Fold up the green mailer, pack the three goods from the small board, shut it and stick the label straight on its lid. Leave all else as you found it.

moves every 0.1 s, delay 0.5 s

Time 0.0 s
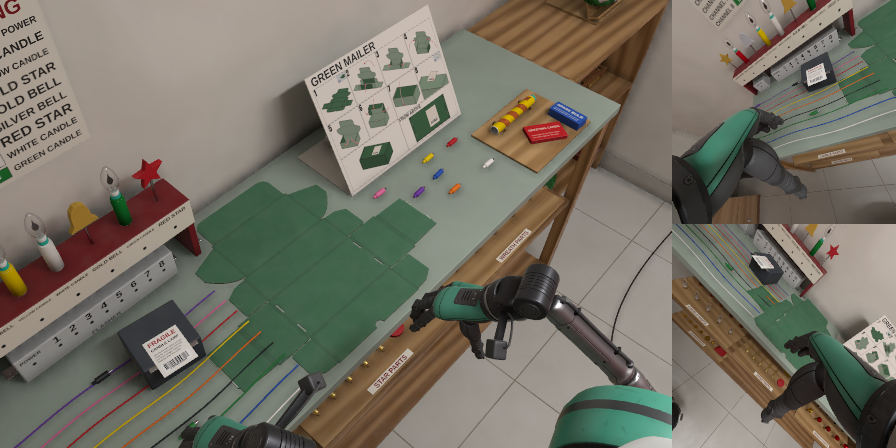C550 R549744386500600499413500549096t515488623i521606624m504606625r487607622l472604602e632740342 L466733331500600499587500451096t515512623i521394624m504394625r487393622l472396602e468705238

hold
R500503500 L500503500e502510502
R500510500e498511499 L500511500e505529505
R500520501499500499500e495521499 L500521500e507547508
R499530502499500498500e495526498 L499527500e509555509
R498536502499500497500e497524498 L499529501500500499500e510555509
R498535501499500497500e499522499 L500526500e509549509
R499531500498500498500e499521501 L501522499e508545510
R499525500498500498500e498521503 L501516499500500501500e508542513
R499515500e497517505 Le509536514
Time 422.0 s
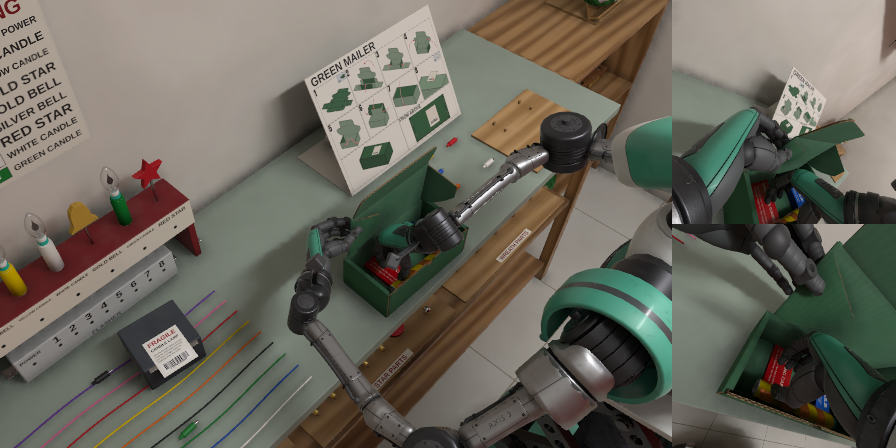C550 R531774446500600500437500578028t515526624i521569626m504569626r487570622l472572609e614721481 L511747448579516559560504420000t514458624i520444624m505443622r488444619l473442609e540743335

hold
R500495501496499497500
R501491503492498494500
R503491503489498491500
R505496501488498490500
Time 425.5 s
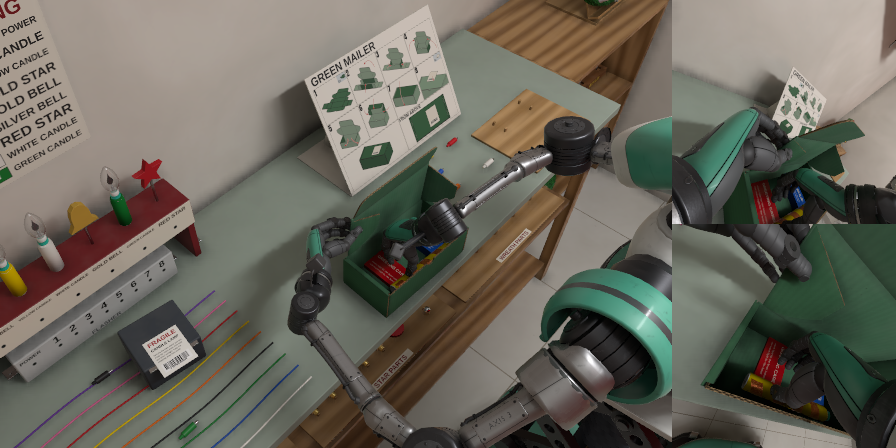C550 R536775448506599492439510579032t515522625i521569626m504569626r487570622l472572609e617725484 L511747448579516559560504420000t514458624i519444624m505443622r488444619l473443609e539743335

R499500501510500507500t500500501
R499496500511500508500t500494502
R499496500510500508500t499493502
R499497501510500508500t499493501
R499498501510500508500e497495498
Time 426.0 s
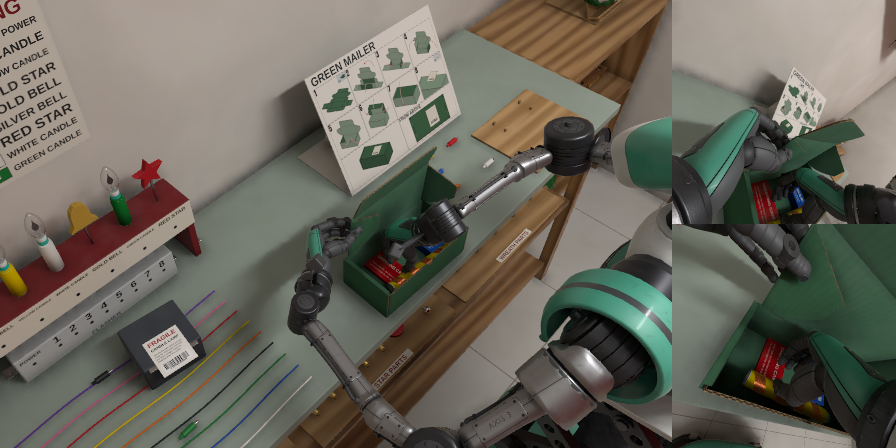C550 R535776449504600494439507579022t516532622i521569626m504569626r487570622l472572609e617725484 L511747449579516559560504420000t514458624i519444624m505443622r488444619l473443609e539743335

R499498500510500507500t500498500
R499498500510500507500
R499499500510500507500
R499499501510500507500e499508495
R499499500510500507500e501515494 Lt505471486i501514494m500507497r500503499
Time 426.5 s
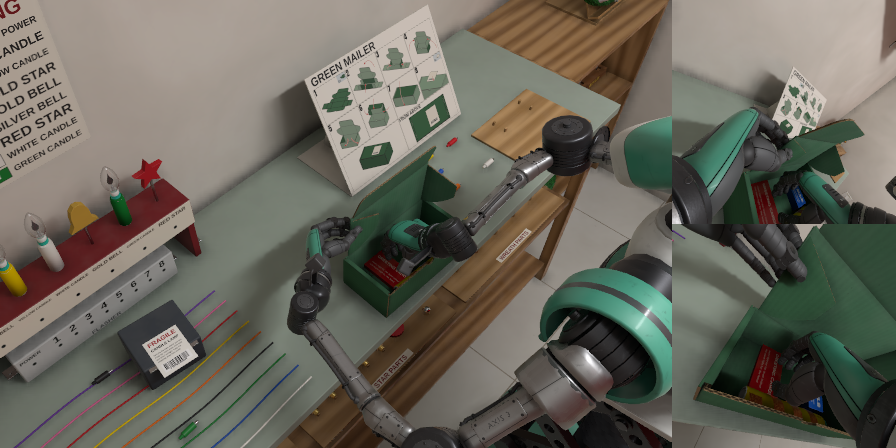C550 R534775450492599510440487579028t515526624i521569626m504569626r487570622l472572609e617724484 L511747449579516559560504420000t514458624i519444624m505443622r488444619l473443609e539743335

R500500500510500508500e503517494
R500500500510500508500e503516493
R500501500510500507500e503516493
R500501500510500507500e502517493
R500501500508500506500
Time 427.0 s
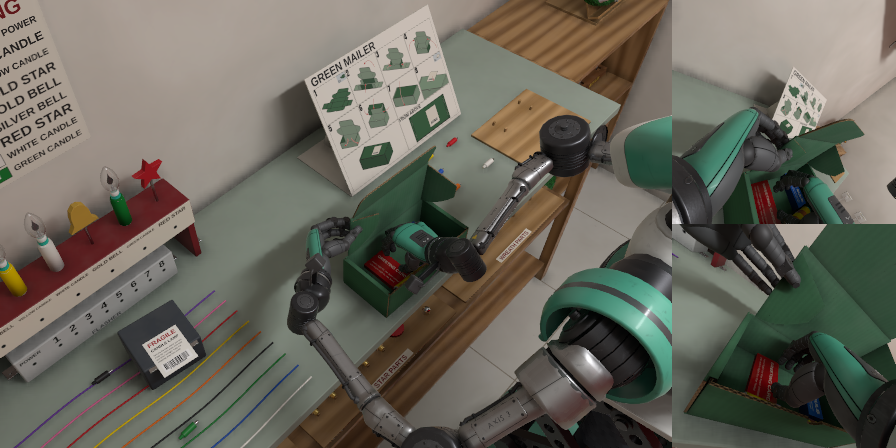C550 R533774451479594527443466574030t515524624i521569626m504569626r487570622l472572609e615724482 L511747449579516559560504420000t514458624i519444624m505443622r488444619l473443609e539743335

hold
hold
hold
R501495500502493497500t500493501i500505500m500505500r500505500l501504500
R503490500503487494500t500486500i500511499m500511499r500510500l501507500
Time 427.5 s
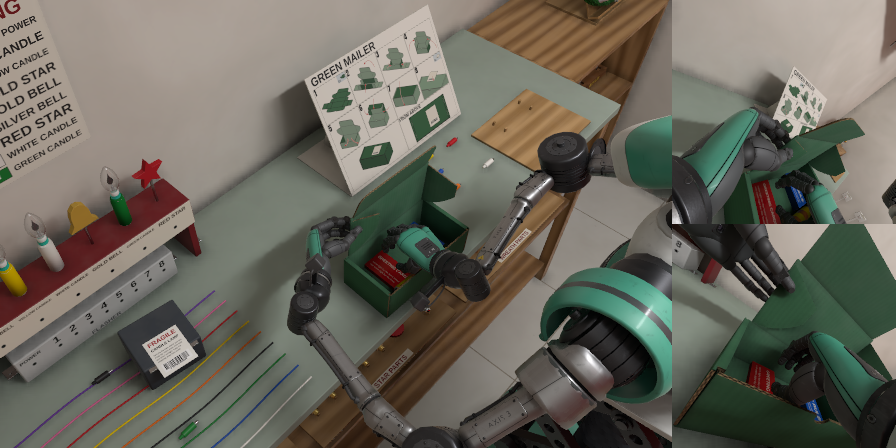C550 R533773451468585542448447567029t515525624i521569626m504569626r487570622l472572609e617732479 L511747448579516559560503420000t515458624i522444625m505443622r488444619l473443609e540743335

R504486501503483492500t500483500i500512500m500512500r500511500l500511500
R504486501503483491500m500508500
R504488501503482491500t500494499i500503500
R504491501503482492500t500501500
R505494503503483492500t500504500
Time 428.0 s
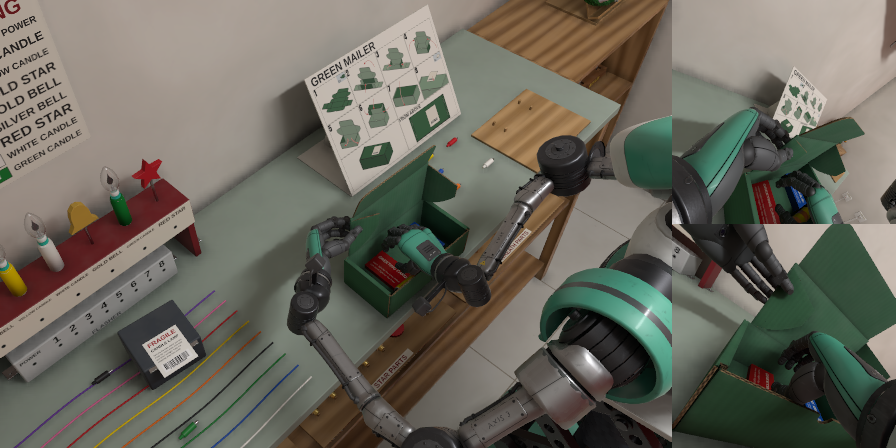C550 R533773451465583545447444563031t515524624i521570626m504570626r487571622l472573609e617732479 L511747448579516559560503420000t516458624i522443625m505443622r488444619l473443609e539743335

R505497504503483491500
R505500504503483491500e515484518
R506501504502483491500e515483517
R507502504502483491500e516484515
R506502504503483491500e516486514
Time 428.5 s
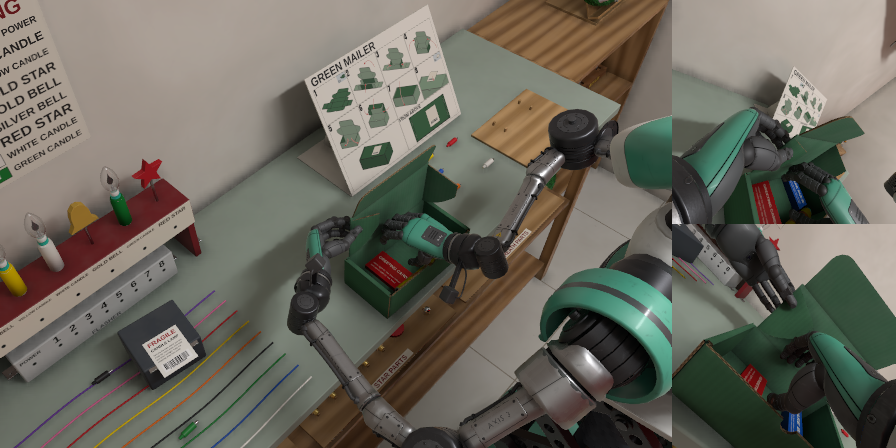C550 R535767452465585539421451538057t515509624i521581625m504581625r487581622l472584609e624723492 L511747449579516559560503420000t516458624i522443625m505444622r488444619l473443609e539743335

R506502504503483492500e515485512
R505504505503483491500
R505504506503483491500
R504505506502483491500
R504505506502483491500
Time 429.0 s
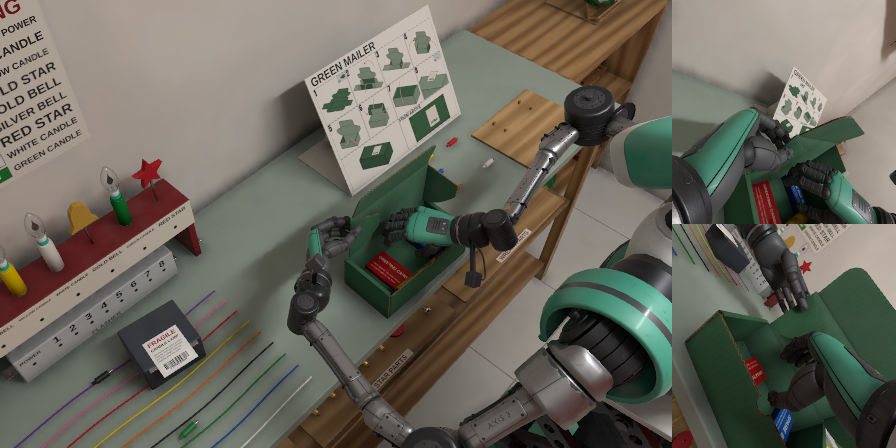C550 R538767453469589534407464509054t515512624i521581625m504581625r487582622l472584609e632715500 L511747449579516559560503420000t516458624i522443625m505444622r488444619l473443609e540743335

R503505507503483491500
R504506507503483491500e504479503
R504506507502483492500e502477501
R504506508502483491500e501477500
R504506508503482491500e498477497
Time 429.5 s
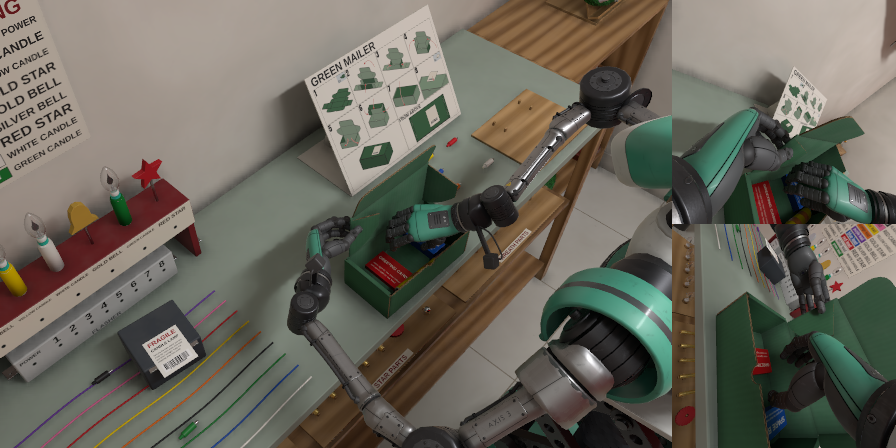C550 R541769455473591530404478482054t515512624i521581625m504581625r487582622l472584609e637710504 L511747449579516559560503420000t516458624i522443625m505444622r488444619l473443609e540743335

R505506507503483491500
R505506507503484492500
R504509506502488494500
R501511505501492496500
R501513503
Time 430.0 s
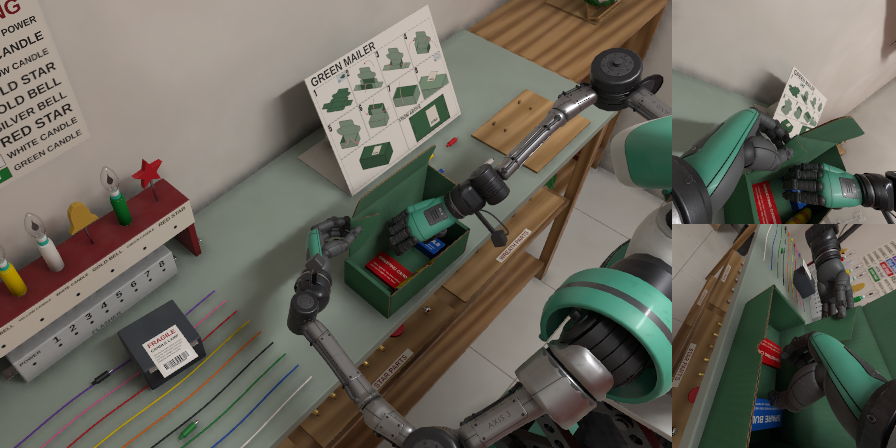C550 R543773460480594528413496451054t515512624i521581625m504581625r487582622l472584609e639697505 L511747449579516559560503420000t516458624i522443625m505444622r488444619l473443609e540743335

R499511501e497503499 Lm499507496
R497507498
R494504495
R492504494t501503500
R491503493t501506500 Lt503471485i498515493m501508495
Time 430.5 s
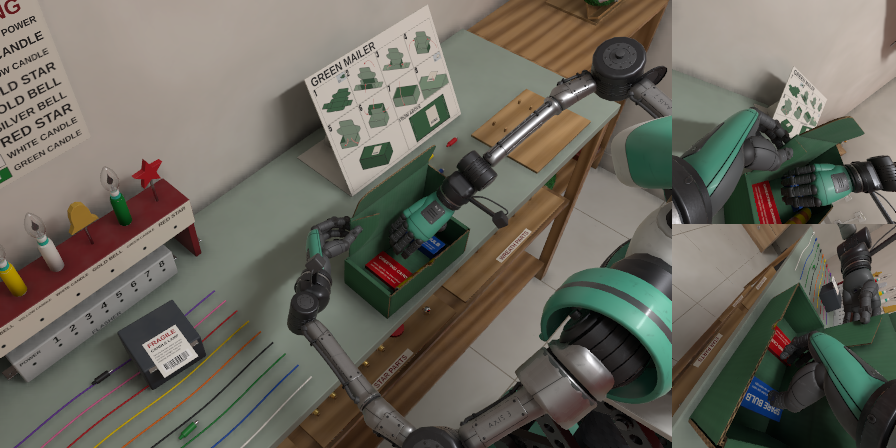C550 R545777463484595527425506434054t515512624i521581625m504581625r487582622l472584609e637693504 L511747448579516559560503420000t516458624i522443625m505444622r488444619l473443609e540743335

R492503493t502508500
R492502492t503510500
R492502492t504511501
R492502493t505512501
R496499497t505508500
